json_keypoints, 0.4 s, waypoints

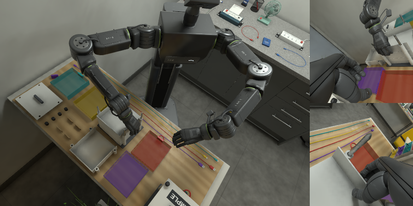R 452 -287 130, -9 -19 -98, 54 81 -20, 16, tips 13 25 104, 17 54 105, 3 54 105, -10 54 102, -23 55 92. L 571 -89 261, 0 -23 -97, -3 97 -23, 26, tips 13 -20 104, 17 -59 105, 3 -58 105, -10 -59 102, -23 -60 92. Base. Camera 821 -325 1010, -49 17 -85, 10 99 14
{"right": {"points": [462.1, -264.9, 247.7, 441.8, -302.1, 134.0, 461.4, -272.7, 126.6], "thumb": [13.0, 25.4, 104.3], "index": [17.4, 54.1, 104.9], "middle": [3.2, 54.2, 104.8], "ring": [-10.2, 54.2, 102.1], "little": [-23.0, 55.3, 91.8]}, "left": {"points": [571.4, -61.0, 377.6, 570.4, -66.8, 255.6, 571.8, -111.2, 266.2], "thumb": [12.6, -20.2, 104.1], "index": [17.4, -58.8, 105.3], "middle": [3.1, -58.2, 105.2], "ring": [-10.2, -59.3, 102.2], "little": [-23.0, -60.5, 91.8]}, "base": [0.0, 0.0, 0.000]}

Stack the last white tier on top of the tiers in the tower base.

{"right": {"points": [463.4, -262.9, 262.5, 439.7, -304.8, 150.2, 464.5, -267.8, 140.4], "thumb": [13.0, 20.3, 104.3], "index": [17.4, 59.1, 105.0], "middle": [3.2, 58.2, 104.8], "ring": [-10.2, 59.3, 102.1], "little": [-23.1, 60.5, 91.8]}, "left": {"points": [570.5, -61.1, 376.8, 570.3, -66.6, 254.8, 571.8, -111.3, 265.4], "thumb": [12.7, -19.9, 104.1], "index": [17.4, -58.9, 105.3], "middle": [3.1, -58.3, 105.2], "ring": [-10.2, -59.3, 102.1], "little": [-23.0, -60.6, 91.8]}, "base": [0.1, -0.1, 0.000]}
